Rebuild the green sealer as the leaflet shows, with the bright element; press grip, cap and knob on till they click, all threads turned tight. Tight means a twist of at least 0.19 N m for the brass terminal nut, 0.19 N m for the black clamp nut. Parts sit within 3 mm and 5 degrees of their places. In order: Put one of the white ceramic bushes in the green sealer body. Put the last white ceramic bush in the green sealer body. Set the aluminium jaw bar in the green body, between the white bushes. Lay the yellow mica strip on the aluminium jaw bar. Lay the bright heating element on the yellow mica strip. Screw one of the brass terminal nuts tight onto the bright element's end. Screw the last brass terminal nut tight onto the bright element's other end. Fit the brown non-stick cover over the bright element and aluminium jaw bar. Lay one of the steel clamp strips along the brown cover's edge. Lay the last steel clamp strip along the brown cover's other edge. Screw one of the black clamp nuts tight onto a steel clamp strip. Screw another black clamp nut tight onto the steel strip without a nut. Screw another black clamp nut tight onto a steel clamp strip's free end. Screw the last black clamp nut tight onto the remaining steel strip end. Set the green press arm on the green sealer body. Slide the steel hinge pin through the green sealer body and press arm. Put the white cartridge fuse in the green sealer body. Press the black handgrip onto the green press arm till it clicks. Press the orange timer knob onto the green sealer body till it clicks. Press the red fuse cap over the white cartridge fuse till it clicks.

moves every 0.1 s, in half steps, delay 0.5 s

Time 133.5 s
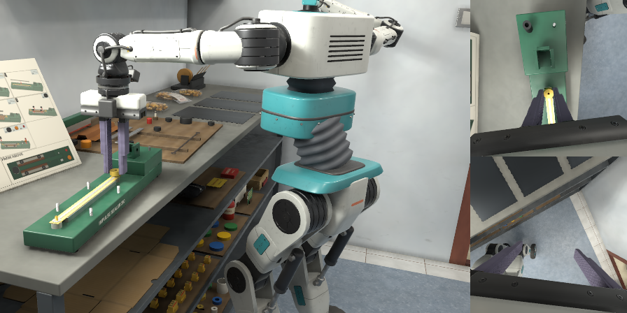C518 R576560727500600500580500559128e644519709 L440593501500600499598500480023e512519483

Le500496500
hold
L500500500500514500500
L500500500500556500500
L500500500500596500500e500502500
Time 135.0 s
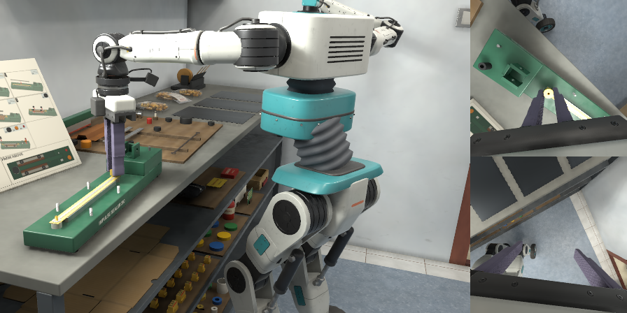C518 R576560727500600500580500559128e644519708 L440593501501600499556499417023e512519483

hold
L500498500
L500484502
L500464502
L495448515500496500500
L491436536500490500500e478488502
L484440564500488500500e462490504
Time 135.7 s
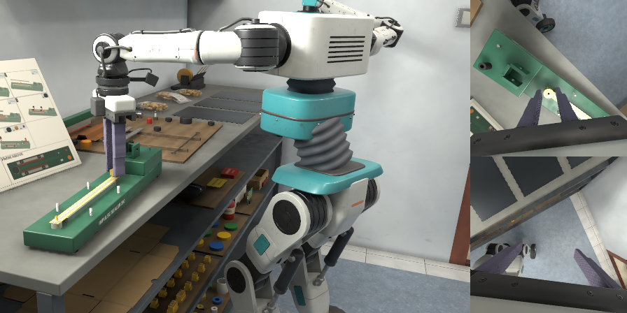C518 R576560727500600500580500559128e644519708 L440593501501600499556499417034e512519483

L479454586500486500504e442490508
L473468599500486498500e429494510
L472480604500486500500e422498516
L473488608502486500500e420500520
L473494608502488500500e414506528
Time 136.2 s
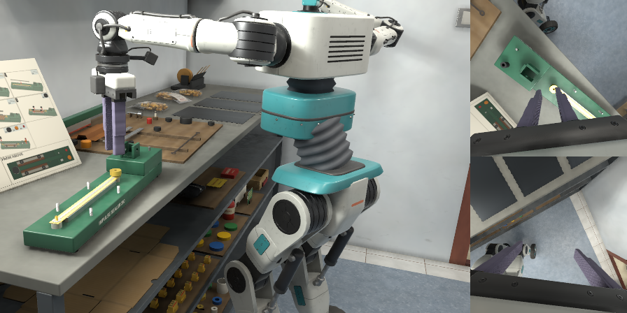C518 R576560727500600500580500559128e644518708 L438580506500600499560499420034e510517484

L473500608502488500500
L473504608500488500500
L472506606500488500500
L470508606502488502500
L470510606502488502500
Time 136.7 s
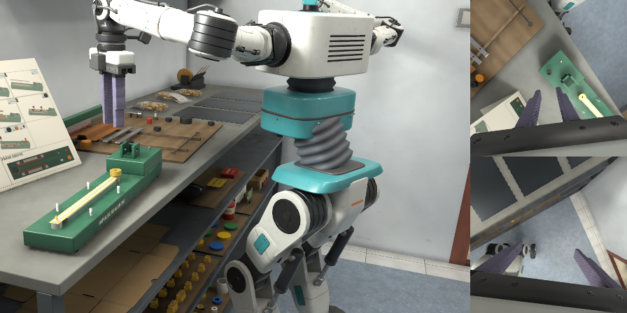C518 R576560727500600500580500559128e645518708 L431573534501600499570499429038e491515487

L472512606500488502500
L472516606500488502500
L473516608502488502500
L472518606502488500500
L472518606500488502500
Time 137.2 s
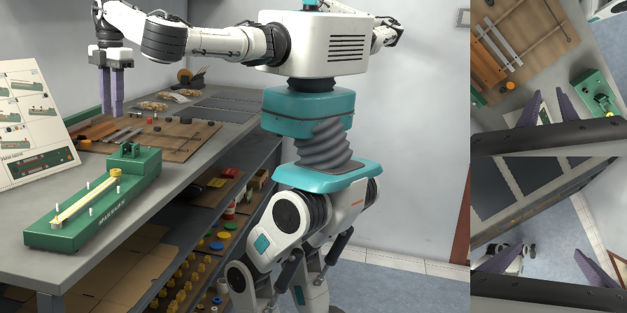C518 R576560727500600500580500559128e645518708 L423575563501600499578499437038e466519500

L472520606500488502500e460518594
L472522604500488502500
L472524604500488502500
L474526603500488502500
L472528604502488502500
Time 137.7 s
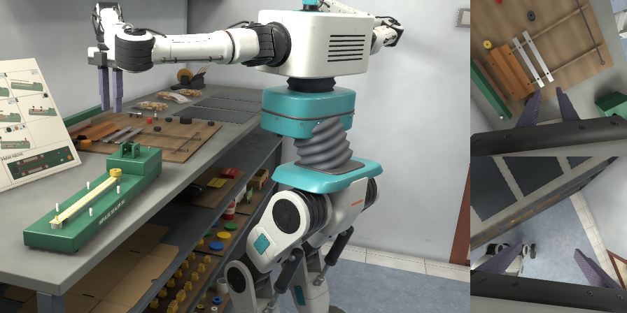C518 R576560727500600500580500559128e645518708 L415579592501600500585499447038e446528523

L472530602503488504500
L472530595501488504500
L475530587500488502500
L479530569502488502500
L485528548503488504500
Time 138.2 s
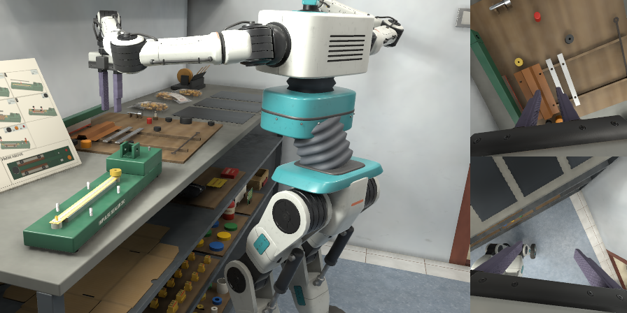C518 R576560727500600500580500559128e645518708 L408585621501600499590498457038e438533552

L489524527501492504500
L494518511500496502500
L496510503
hold
hold
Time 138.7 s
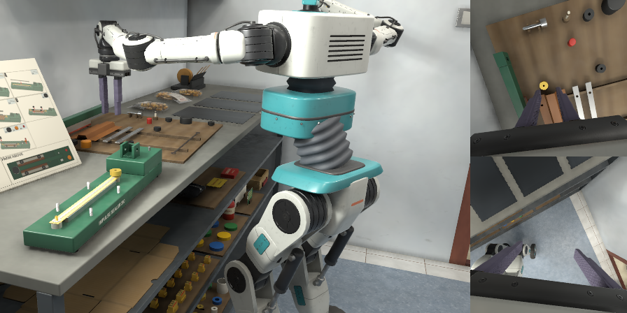C518 R576560728500600500580500559128e645518708 L402594644501600499595499468038e439534579

hold
L498512498
L495522497
L498528498
L500526500
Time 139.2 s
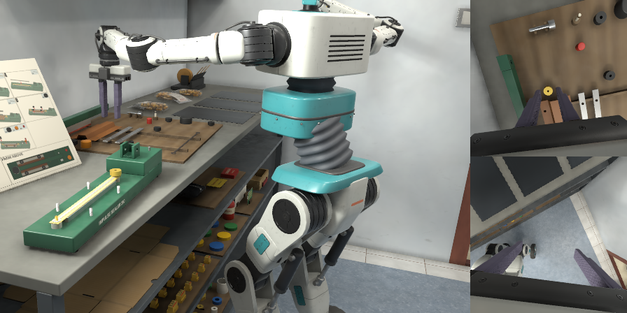C518 R576560727500600500580500560128e645518708 L401597647500600500596500471038e441535583

L500518500
hold
L500502500
L500500500500500500463
L500500500
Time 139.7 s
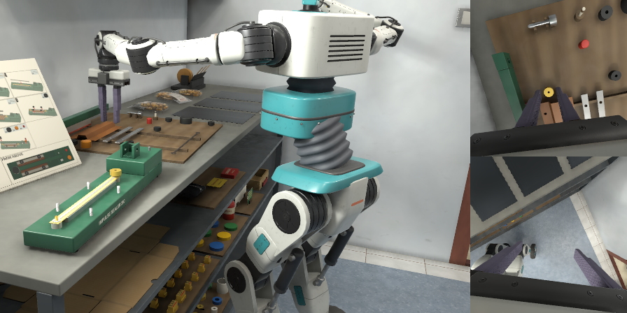C518 R576560727500600500580500559128e645518708 L401602646500600500596500471038e441537583

hold
hold
hold
hold
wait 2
L500482498500496500500e496484493
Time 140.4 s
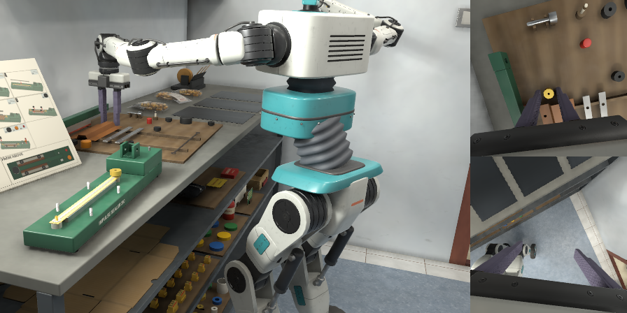C518 R576560727500600500580500559128e645518708 L401603646500600500596500471034e441538583

L501466494500490500500e493478487
L503456483500482500500e491484477
L504458471500474500500
L507460456500468500500
L511466445500464498500
L512472438500462498500
L513478434500462498500
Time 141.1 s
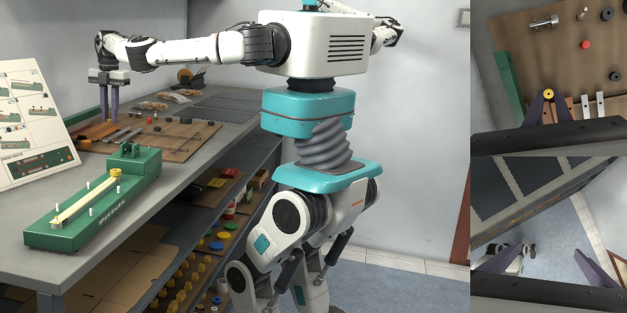C518 R576560727500600500580500559128e644518708 L401600646500600500597500474024e440536582

L517482431500464498500
L519484431500464498500
L518486429500462498500
L518490427500462498500
L518492427500464498500
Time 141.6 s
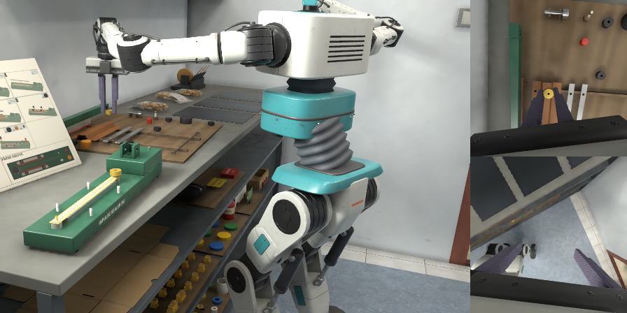C518 R576560727500600500580500560128e644518708 L403590633499600500600501505024e438534567

L516492427500464498500
L514494428500464498500
L514496426500464498500
L512498426500462498500
L508500429500462498500
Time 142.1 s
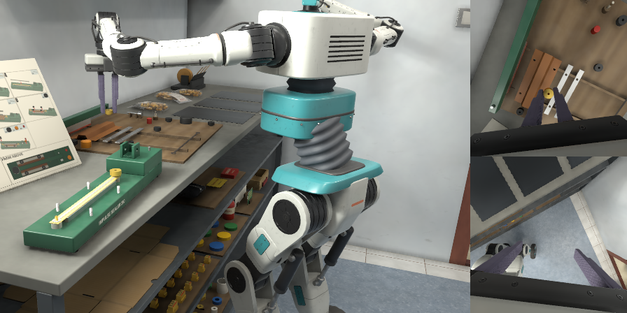C518 R576560727500600500580500559128e644518708 L408585614499600500592500539024e438534547

L504500430500464498500
L500502431498464500500
L497504435498464500500
L496506440500464498500
L494508448500466498500
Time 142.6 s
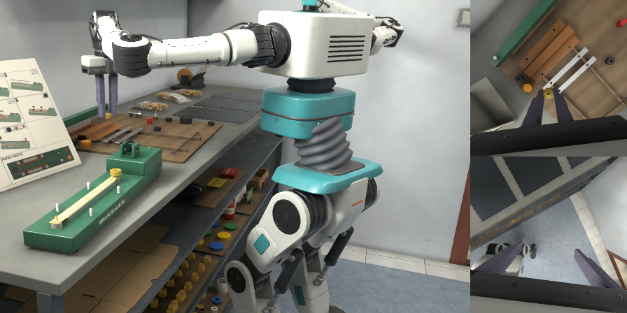C518 R576560727500600500580500559128e644518708 L412584594500600501573500569024e445531527

L494508458500470500500
L495508475500476500500
L498508488500484500500
L499504496498492500500
hold
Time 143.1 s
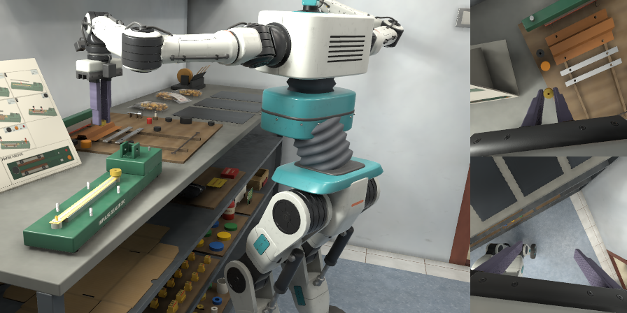C518 R576560727500600500580500559128e644518708 L412585576500600500545500589024e453526513

hold
hold
B500500505
B500500519
R498500500 L500500498 B500500534
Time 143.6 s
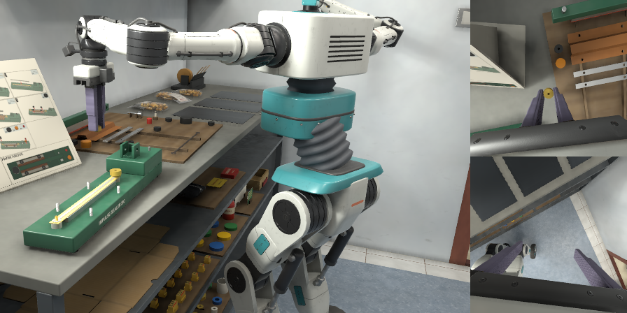C518 R576560727500600500580500559128e644518708 L411587569500600500526500596024e456523510

L499500496502498502500 B500500541
B500500536
B500500521
L500500502
R502500502 L499500504
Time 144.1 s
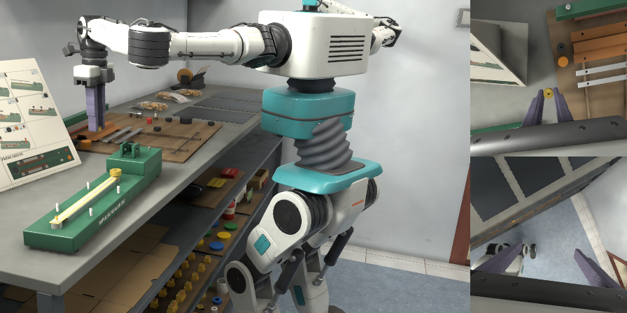C518 R573560728500600500579500561128e642518710 L411587566500600499524501597024e458524507

R502500500
L500500500
hold
hold
L500496498500492500500
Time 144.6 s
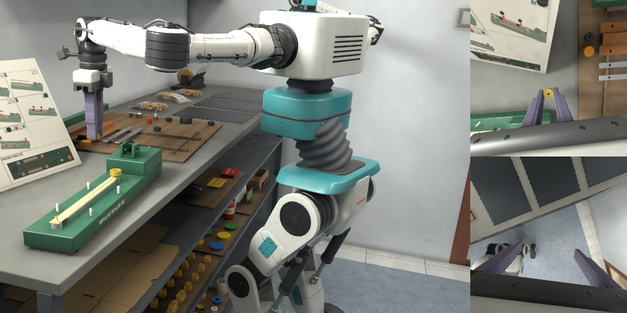C518 R559560728500600500572500569128e629518717 L415587550500600500513500599024e468523496

L500494492500484502500
L502492481500478502500
L504492471500472500500
L504492458500466500500
L506494448500464500500
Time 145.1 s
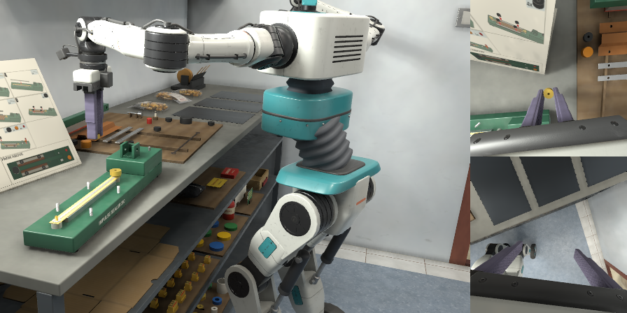C518 R560560728500600500572500569128e630518717 L415587550500600500513500599024e467523496

L508494439500464500500
L508496437500464500500
L507496433500464500500
L509496431500464498500
L508496429500462500500
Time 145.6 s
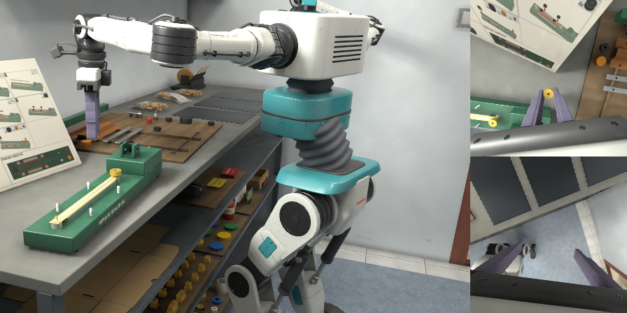C518 R560560728500600500572500569128e630518717 L416585543499600500487500599024e472520493

L508498427500462500500
L507498425500464500500
L508498427500464500500
L507498425500462500500e531490490
L509498425500464500500e529496490
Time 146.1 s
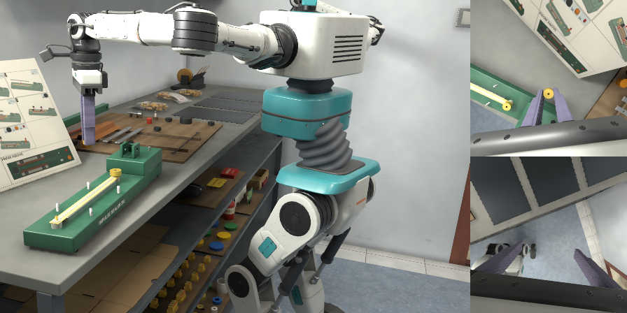C518 R560560728500600500572500569128e630518717 L418584525499600500454500589024e482514487

L509500425500464500500
L509500425500464500500
L509500425498464500500
L507500425498462500500
L507500425500462500500
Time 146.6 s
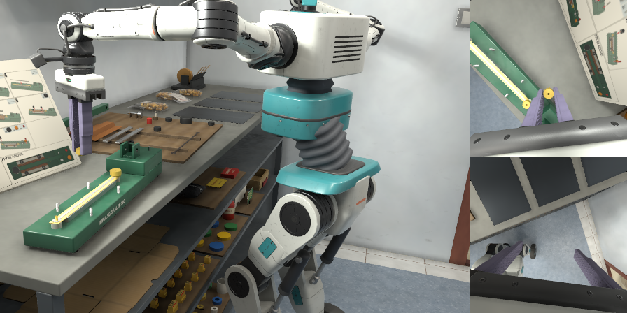C518 R560560728500600500572500569128e630518717 L420583504499600500426499567024e492509483

L509502425500464500500
L509502425500464500500
L508502427498464500500
L506502429498464500500
L509504431500464500500
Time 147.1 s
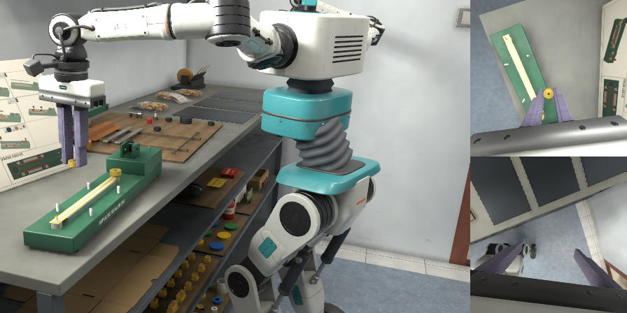C518 R560560728500600500572500569128e630518717 L422583483499600500407499537024e498507482

L509504433500462500500
L507504435498462500500
L506506440498464500500
L505508444500464500500
L505506452500466500500
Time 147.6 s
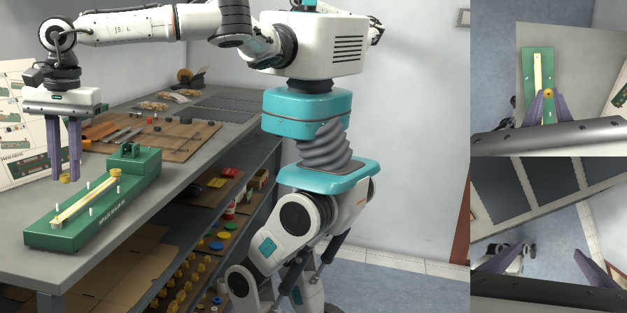C518 R560560728500600500572500569128e630518717 L425584463499600500400499503024e498508482

L503506463498470498500
L502506477498476500500
L502508487498482500500
L501508494500490500500
L500508500
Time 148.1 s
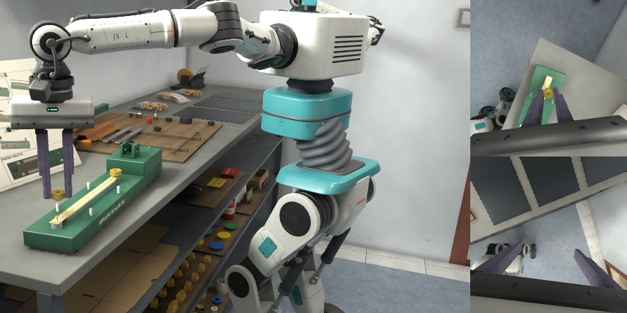C518 R560560728500600500572500569128e630518717 L427586447499600501405499468024e494511482

hold
hold
L500500500
hold
hold
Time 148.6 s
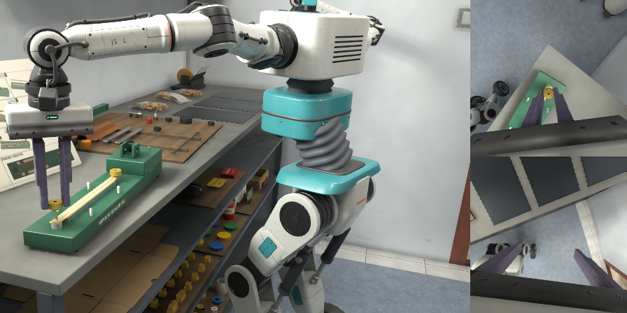C518 R560560728500600500572500569128e630518717 L427588442499600500412500452024e490513483

hold
L500500500
L500504500
L500506498
L500508500
L500508500
L500510500
L500510500
L500510500
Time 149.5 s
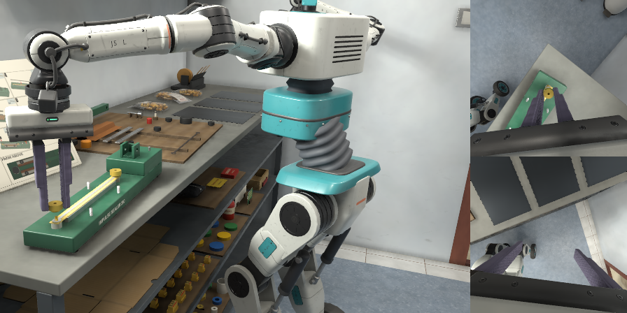C518 R560560728500600500572500569128e630518717 L427588442499600500412500453024e490513483

L500510500
hold
hold
hold
L500502498500506500500
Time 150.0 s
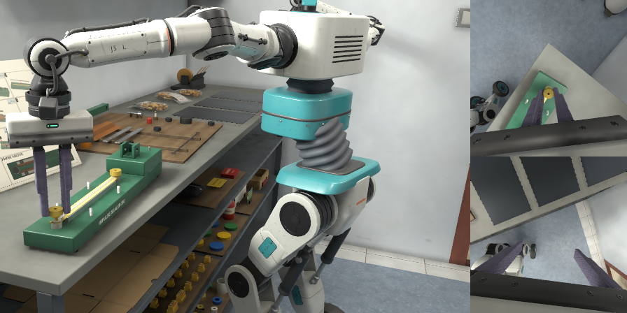C518 R560560728500600500572500569128e630518717 L427591442499600500412500453024e490514483

L500502498500544500500
L500502498498586500500
L500502498498604500500
L498502498500608500500
L498502498500608500500
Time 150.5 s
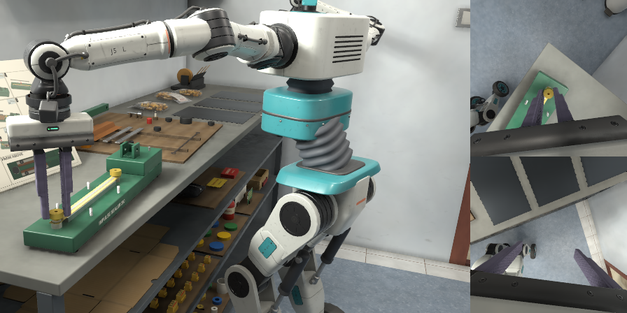C518 R560560728500600500572500569128e630518717 L427592442500600500412500453024e490515483

L498502498500608502500
L498502498498608502500
L498502498498606502500
L498502498498606500500
L498502500500608500500
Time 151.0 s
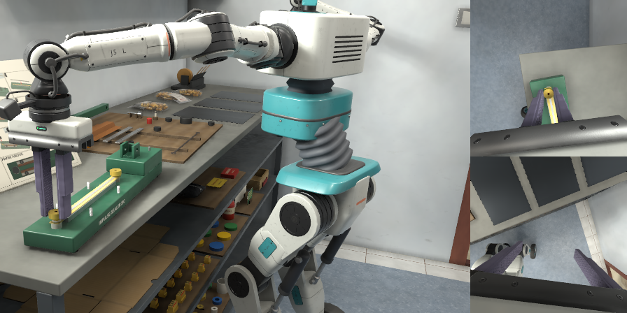C518 R560560728500600500572500569128e630518717 L428592442500600500406500534024e490516483

L500502500500608500500
L500502500498608500500
L500502500498608500500
L500500500500608500500
L500500500500606500500
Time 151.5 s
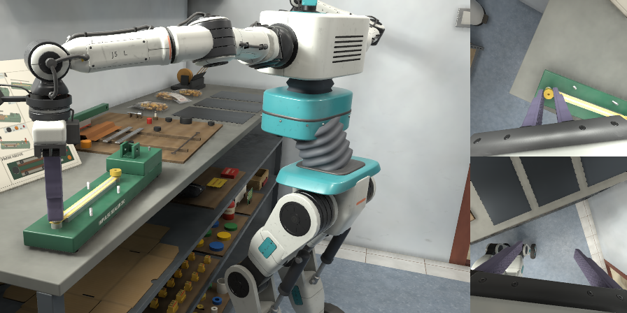C518 R560560728500600500572500569128e630518717 L427592442499600500479500598023e491518482

L500500498498606500500
L500500498498608500500
L500500498498608502500
L498500498498606502500
L498500498498606500500
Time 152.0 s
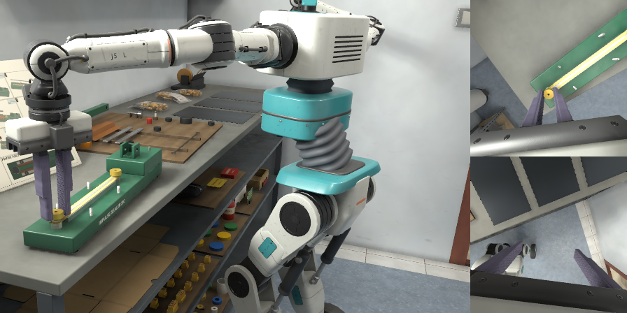C518 R560560728500600500572500569128e630518717 L427592442500600501572500569022e491519482

L498500498498608502500
L498500498500602502511
L498500498500562500500
L498500498500522502500
hold
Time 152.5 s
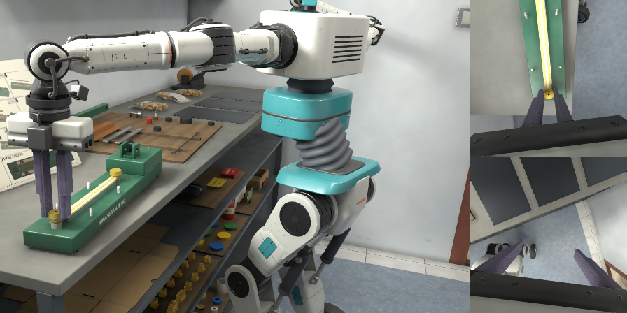C518 R560560728500600500572500569128e630518717 L428592442500600500597500476022e491520482

hold
hold
L500500500500452500500
L500500500500408498500
L500500500500392498500
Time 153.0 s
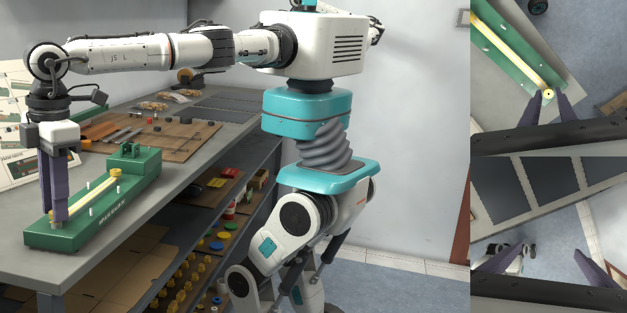C518 R560560728500600500572500569128e630518717 L427592442499600501567501426033e491521482

L500500502500390500500
L500500502500390500500
L502500500500390500500e496490499
L500500500500392500500
L500500500500392500500
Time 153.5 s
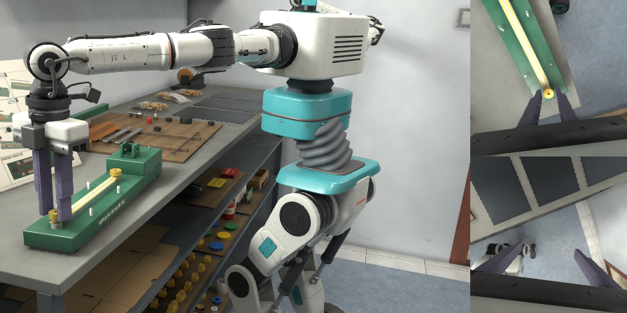C518 R560560728500600500572500569128e630518717 L427593442500600500592500462033e491521482

L500500500502390500500
L500500500502390500500
L500500500500390500500
L500500500500390500500
L500500500502392500500
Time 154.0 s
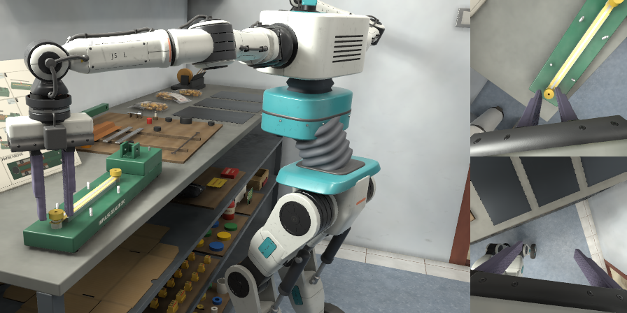C518 R560560728500600500572500569128e630518717 L427593442500600500580501560033e491519482

L500500500502392500500
L500500500500390500500
L500500500500390500500
L500500500500390500500
L500500500502392500500
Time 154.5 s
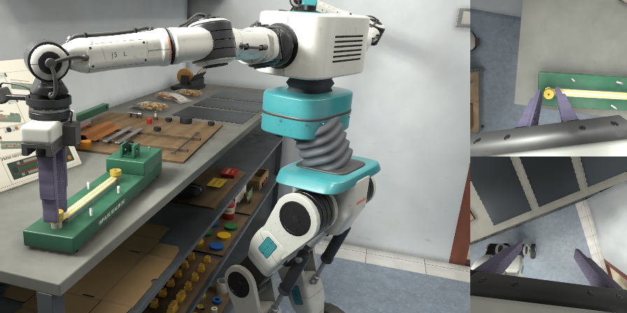C518 R560560728500600500572500569128e630518717 L427593442499600500499500600033e491518482

L500500500502392500500
L500500500500390500500e498488502
L498500502500390500500
L500500500500390500500
L500500500500392500500
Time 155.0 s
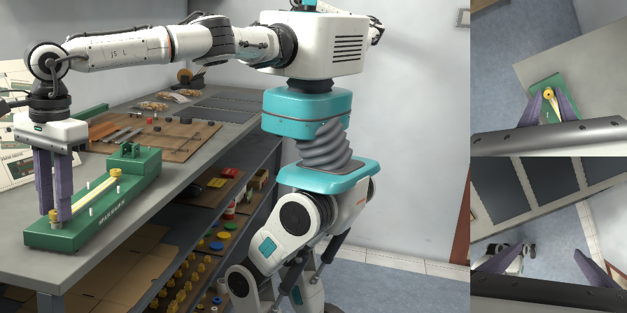C518 R560560728500600500572500569128e630518717 L427593442500600500409500541033e490517483

L500500500500392500500
L500500500500390502500
L500500500500390502500
L500500500502390500500
L500500500502398500467
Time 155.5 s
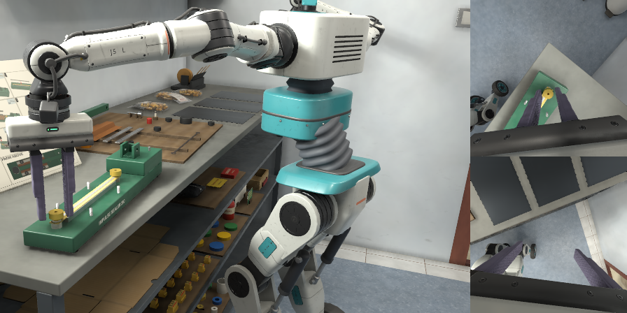C518 R560560728500600500572500569128e630518717 L427593442500600500418500443033e490515483

L500500500500432500500
L500500500500468500500
L500500500500488500500
hold
hold
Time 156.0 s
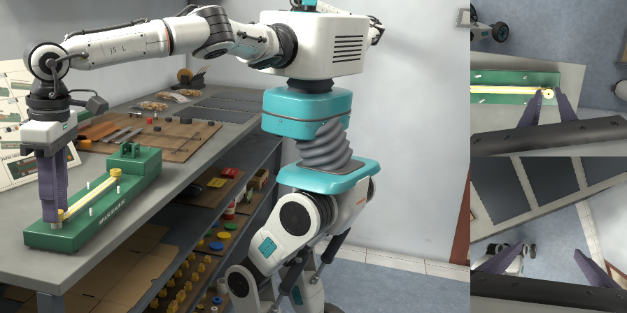C518 R560560728500600500572500569128e630518717 L427593442500600501507501400033e489513484

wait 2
L500500500500548500500
L500500500500594500500
L500500500500608500500
L500500500498610500500
L500500500498610500500
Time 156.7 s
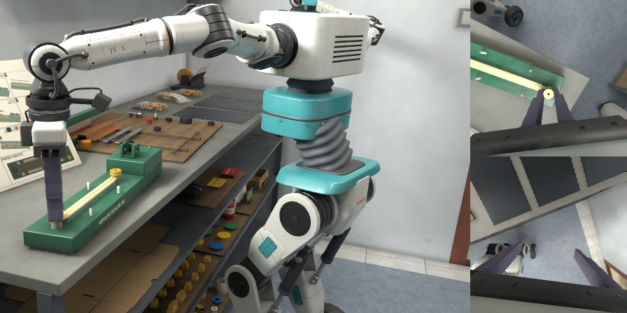C518 R560560728500600500572500569128e630518717 L427593442500600500531500405024e489513484

L500500500500610500500
L500500500500610500500
L500500498500610500500
L500498498500610500500
L500498498498610502500
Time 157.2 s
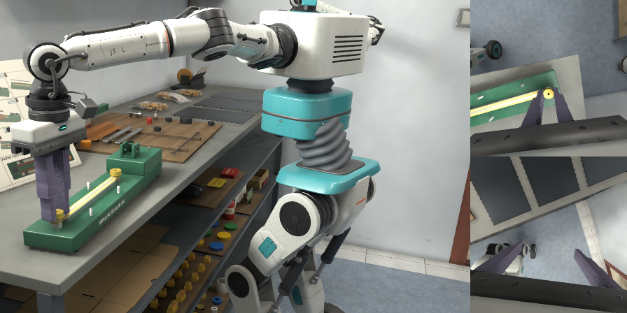C518 R560560728500600500572500569128e630518717 L427593442500600500456500410024e490514483

L498498498498610502500
L498498498500610500500
L498498498500610500500
L498498498498610502500
L498498498498610502500
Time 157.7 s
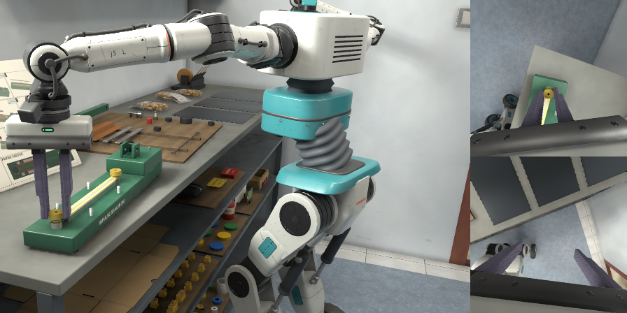C518 R560560728500600500572500569128e630518717 L428593442500600500400500492024e490516483

L498498498498610502500
L498498498500610502500
L498498500500612502500
L498498500498612502500
L498498500498610502500
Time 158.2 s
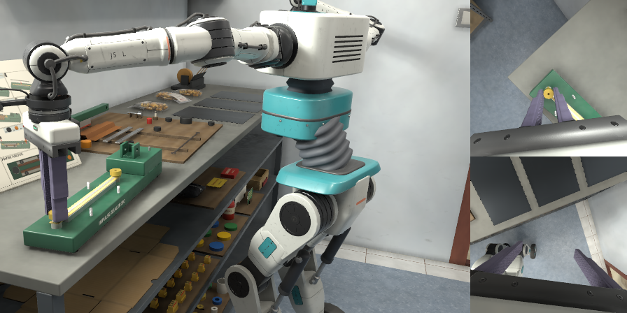C518 R560560728500600500572500569128e630518717 L428593442500600500443500582024e490518483

L498498500498610500500
L498498500498610500500
L498498500500610500500
L498498500500610502500
L498498500500610502500
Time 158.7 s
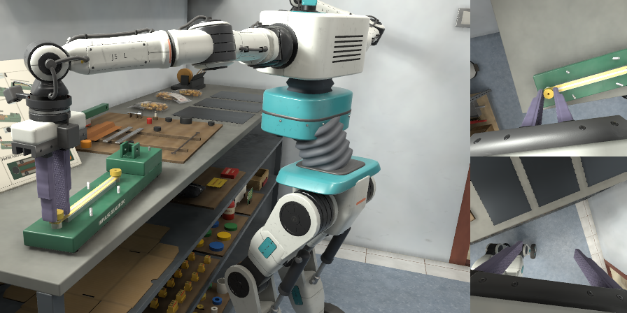C518 R560560728500600500572500569128e630518717 L428593442500600500543500590024e491519482

L498498500500610500500
L498498500498610502500
L498498500498604502510
L498498500500564500500
L500498500500522500500
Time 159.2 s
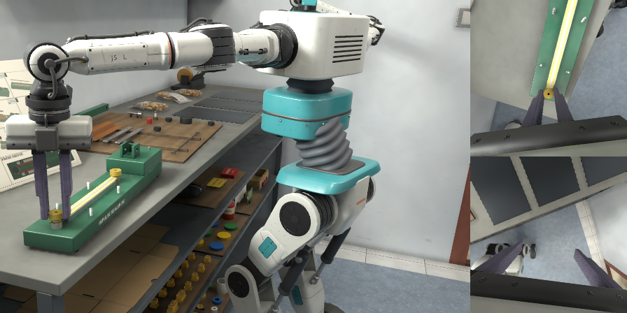C518 R560560728500600500572500569128e630518717 L428593442500600500600500509024e491520482

hold
hold
L500500500
hold
hold
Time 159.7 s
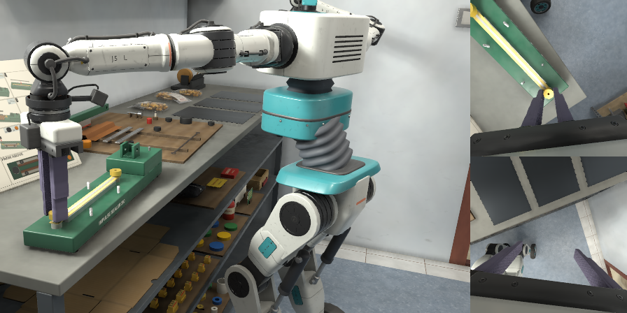C518 R560560728500600500572500569128e630518717 L427593442500600500569500428024e491521482

hold
L500500500500454500500
L500500500502410500500e496490503
L502500500502394500500
L502500500500392500500
L500500500500390500500
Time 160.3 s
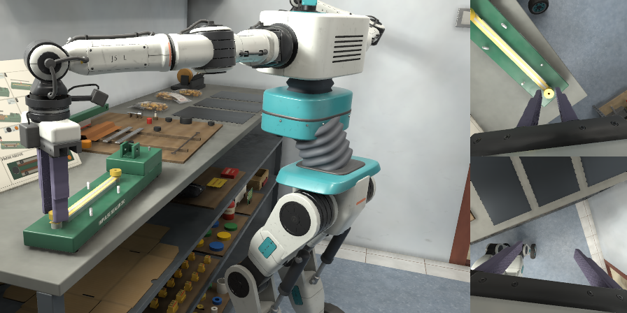C518 R560560728500600500572500569128e630518717 L427593442499600500568500427034e491521482

L500500500500390500500
L500500500500392500500
L500500500502392500500
L500500500502390500500
L500500500500390500500
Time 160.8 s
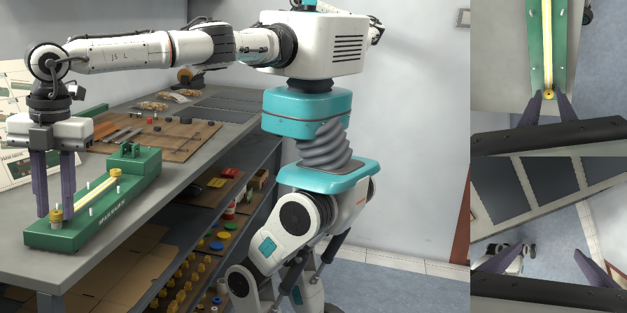C518 R560560728500600500572500569128e630518717 L427593442499600500600501502034e491520482

L500500500500392500500
L500498500502392500500
L500500500502392500500
L500500502502392500500
L500500500500392500500
